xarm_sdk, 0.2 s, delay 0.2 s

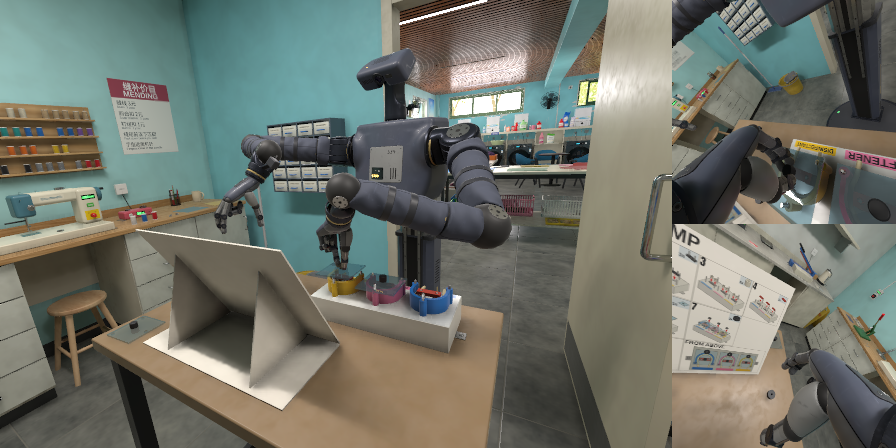R 538 -216 214, 1 0 -100, 93 -37 1, 88, tips 15 -5 124, 24 98 126, 6 98 125, -10 40 66, -22 39 59. L 446 72 130, 0 1 -100, 56 83 1, 9, tips 15 -33 125, 24 -57 126, 6 -58 126, -10 -43 56, -22 -42 51. Base. Camera 994 553 415, -72 -65 -25, -65 75 -7
right.set_servo_cartesian([537.6, -216.4, 213.8, 179.6, 0.0, 68.3])
right.set_gripper_position(776)
right.move_thumb(15.0, -4.6, 124.3)
right.move_index(23.6, 98.1, 125.7)
right.move_middle(6.1, 98.0, 125.4)
right.move_ring(-9.9, 40.3, 65.6)
right.move_little(-21.6, 38.9, 59.4)
left.set_servo_cartesian([446.1, 72.2, 130.0, 179.7, -0.1, 146.1])
left.set_gripper_position(80)
left.move_thumb(14.6, -33.4, 124.5)
left.move_index(23.9, -57.4, 125.7)
left.move_middle(6.1, -57.5, 126.0)
left.move_ring(-9.8, -43.1, 55.9)
left.move_little(-21.9, -42.0, 51.0)
base.move(0.0, 0.0, 0.0)

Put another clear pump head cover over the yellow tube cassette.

right.set_servo_cartesian([537.7, -216.4, 214.0, 179.6, 0.0, 68.3])
right.move_thumb(15.1, -4.1, 124.3)
right.move_index(23.5, 97.4, 125.7)
right.move_middle(6.0, 97.5, 125.4)
right.move_ring(-9.9, 40.4, 65.8)
right.move_little(-21.1, 39.2, 59.5)
left.set_servo_cartesian([445.8, 71.9, 122.7, 179.7, 0.0, 146.1])
left.set_gripper_position(0)
left.move_thumb(15.9, -49.5, 119.0)
left.move_index(22.0, -48.4, 122.6)
left.move_middle(5.8, -51.2, 123.5)
left.move_ring(-9.9, -43.4, 55.8)
left.move_little(-21.5, -42.0, 50.9)
